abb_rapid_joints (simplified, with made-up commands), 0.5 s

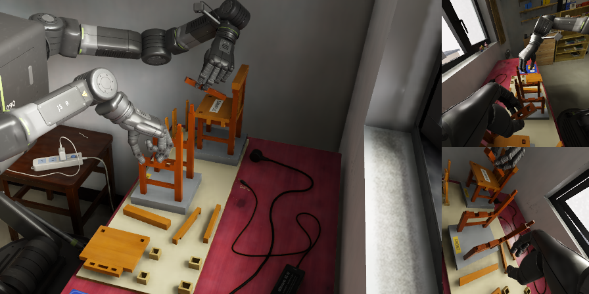R joints 111 41 -95 117 71 -65 46, 481 -77 205, 7 -8 -99, 82 57 1, 25, tips 15 27 125, 23 67 125, 6 67 125, -10 41 66, -22 39 59. L joints 79 35 -34 67 106 -106 -24, 518 207 267, -38 -25 -89, -36 92 -11, 13, tips 14 -26 125, 24 -53 124, 5 -53 124, -10 -42 57, -20 -35 60. Torso joints 221. Base. Camera 830 -885 841, -18 80 -57, 97 25 5
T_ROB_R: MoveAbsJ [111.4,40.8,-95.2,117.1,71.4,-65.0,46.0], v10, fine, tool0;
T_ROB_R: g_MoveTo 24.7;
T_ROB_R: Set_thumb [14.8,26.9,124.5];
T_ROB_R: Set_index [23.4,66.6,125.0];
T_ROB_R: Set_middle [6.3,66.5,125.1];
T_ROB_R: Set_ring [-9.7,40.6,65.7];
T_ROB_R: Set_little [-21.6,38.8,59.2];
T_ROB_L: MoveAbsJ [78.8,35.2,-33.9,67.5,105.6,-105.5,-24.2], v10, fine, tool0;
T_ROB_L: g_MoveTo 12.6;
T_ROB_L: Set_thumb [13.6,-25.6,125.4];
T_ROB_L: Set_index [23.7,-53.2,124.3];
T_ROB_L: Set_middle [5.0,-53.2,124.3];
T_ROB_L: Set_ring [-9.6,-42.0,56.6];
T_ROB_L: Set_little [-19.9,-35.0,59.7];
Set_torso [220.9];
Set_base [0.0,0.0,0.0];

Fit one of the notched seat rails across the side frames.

T_ROB_R: MoveAbsJ [106.1,35.1,-99.1,108.3,61.0,-68.6,65.2], v150, fine, tool0;
T_ROB_R: g_MoveTo 24.6;
T_ROB_R: Set_thumb [14.7,26.4,124.6];
T_ROB_R: Set_index [23.5,66.7,124.9];
T_ROB_R: Set_middle [6.3,66.4,125.1];
T_ROB_R: Set_ring [-9.7,40.7,65.4];
T_ROB_R: Set_little [-21.1,38.8,59.0];
T_ROB_L: MoveAbsJ [78.4,35.2,-34.0,67.4,105.5,-105.3,-24.5], v10, fine, tool0;
T_ROB_L: g_MoveTo 0.3;
T_ROB_L: Set_thumb [15.4,-42.6,121.3];
T_ROB_L: Set_index [21.8,-45.0,120.8];
T_ROB_L: Set_middle [5.6,-44.5,120.0];
T_ROB_L: Set_ring [-9.7,-42.0,56.3];
T_ROB_L: Set_little [-19.3,-35.1,59.9];
Set_torso [223.5];
Set_base [-0.1,0.0,0.0];
